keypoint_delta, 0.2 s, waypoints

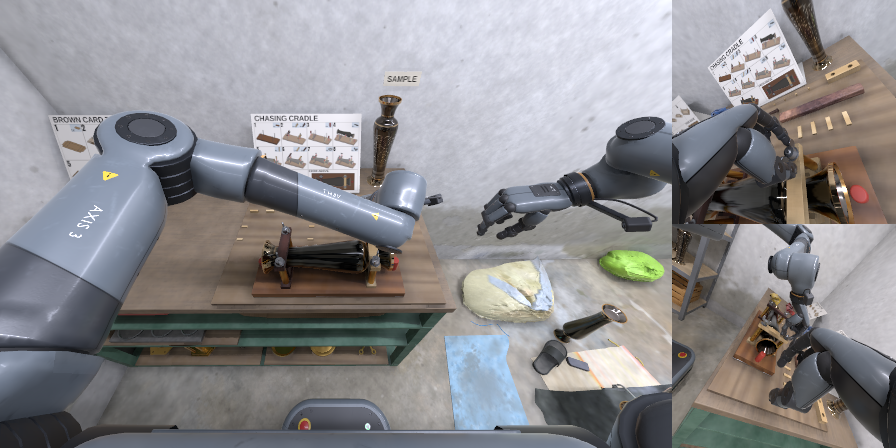R 352 380 333, -24 97 5, -95 -24 18, 20, tips 17 21 124, 26 72 125, 6 44 75, -13 41 66. L 91 441 397, 1 100 -1, 37 -1 -93, 14, tips 16 -25 123, 25 -67 125, 6 -44 75, -13 -40 67. Base. Head 0 47. Camera 602, 0 73 68, 100 0 0

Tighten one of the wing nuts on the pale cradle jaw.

R500500500496500501504502500t501500500i500501500m500500499r500500499 L502499501492500501507500496t501498500i500501501m500500499r500500499 B500500500 E503499
